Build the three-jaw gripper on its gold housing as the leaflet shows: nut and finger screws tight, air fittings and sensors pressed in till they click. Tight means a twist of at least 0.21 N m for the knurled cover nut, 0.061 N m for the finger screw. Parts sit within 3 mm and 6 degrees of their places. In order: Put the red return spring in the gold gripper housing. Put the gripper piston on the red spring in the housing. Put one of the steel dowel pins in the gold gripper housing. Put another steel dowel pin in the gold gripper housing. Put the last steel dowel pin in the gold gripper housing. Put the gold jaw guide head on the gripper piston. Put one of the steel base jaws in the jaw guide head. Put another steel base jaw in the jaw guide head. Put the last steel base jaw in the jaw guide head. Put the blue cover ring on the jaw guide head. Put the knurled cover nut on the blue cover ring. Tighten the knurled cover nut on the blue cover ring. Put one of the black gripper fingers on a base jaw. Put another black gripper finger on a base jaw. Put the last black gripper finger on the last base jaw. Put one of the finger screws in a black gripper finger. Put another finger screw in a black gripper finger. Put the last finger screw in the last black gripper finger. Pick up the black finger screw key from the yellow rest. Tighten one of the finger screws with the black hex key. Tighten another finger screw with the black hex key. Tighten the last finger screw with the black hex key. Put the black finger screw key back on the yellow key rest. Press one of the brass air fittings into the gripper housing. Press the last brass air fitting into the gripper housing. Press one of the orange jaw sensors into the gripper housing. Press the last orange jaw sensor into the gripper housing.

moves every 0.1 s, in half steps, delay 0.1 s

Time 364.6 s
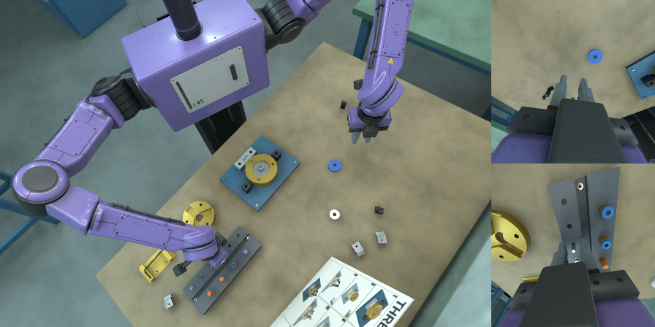C564 R448720278500600499574500433026e380621299 L555695353501600501400501503025e564598425

hold
hold
hold
hold
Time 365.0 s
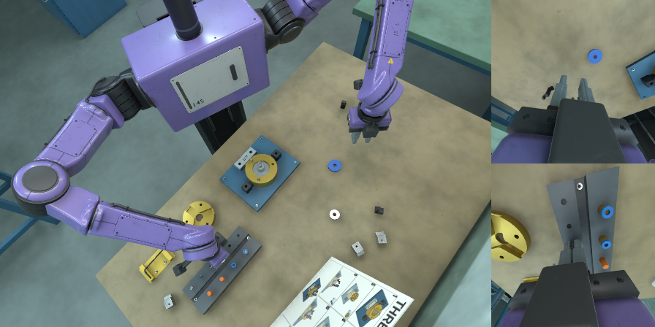C564 R448720278500600500573500432006e380621299 L555695353501600501400501503025e564598425

hold
R499492502
R501480503
R504458505e485486507
R508440513
R520430531
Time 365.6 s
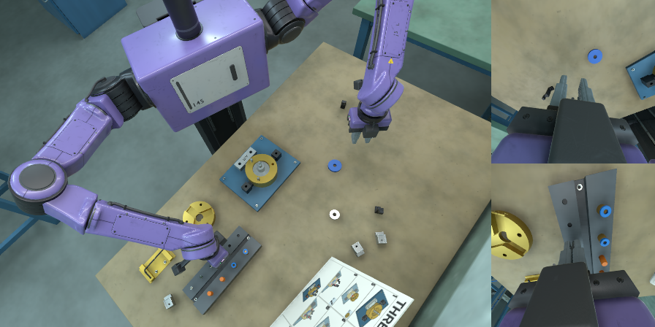C564 R448715278500600499573499432006e378619300 L555695353501600501400501503025e564598425

R533432554
R550444578
R562458596
R567470607e558464508
